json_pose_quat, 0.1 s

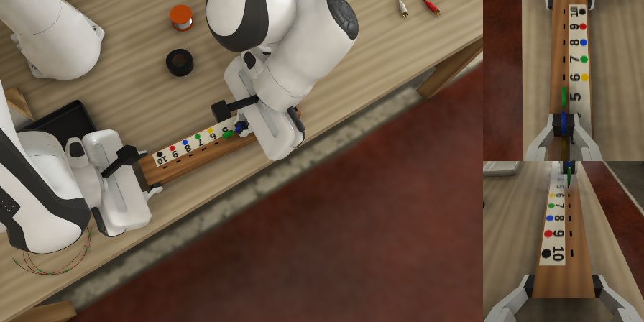R 425 -381 25, 19 80 -57, 97 -23 0, 60. L 482 -182 57, -13 -57 -81, -98 22 0, 4. Camera 691 -333 687, -24 16 -96, 63 77 -3
{"right": {"position": [0.425, -0.381, 0.025], "rotation": [0.288, -0.694, -0.551, -0.362], "gripper": 0.060}, "left": {"position": [0.482, -0.182, 0.057], "rotation": [0.239, 0.594, -0.744, 0.192], "gripper": 0.004}}

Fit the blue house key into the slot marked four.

{"right": {"rotation": [0.287, -0.695, -0.551, -0.362], "gripper": 0.050}, "left": {"position": [0.482, -0.182, 0.056], "gripper": 0.024}}
